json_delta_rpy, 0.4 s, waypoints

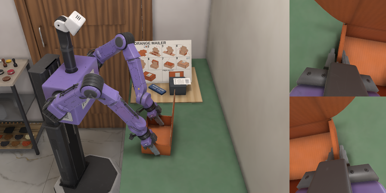R 553 -143 824, 48 5 -88, 12 -99 1, 14. L 526 89 827, 47 14 -87, 12 -99 -9, 20. Base. Camera 804 -1181 2000, -23 77 -60, 96 26 -3

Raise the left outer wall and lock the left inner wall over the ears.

{"right": {"position": {"x": 4.4, "y": 1.1, "z": -7.4}, "rotation": {"roll": 0.0, "pitch": -0.9, "yaw": 0.5}, "grip": 0.12}, "left": {"position": {"x": 1.5, "y": 1.9, "z": -19.7}, "rotation": {"roll": 0.8, "pitch": 0.0, "yaw": 0.0}, "grip": 0.21}, "base": {"forward": -0.1, "left": 0.0, "turn_left": 0.0}}
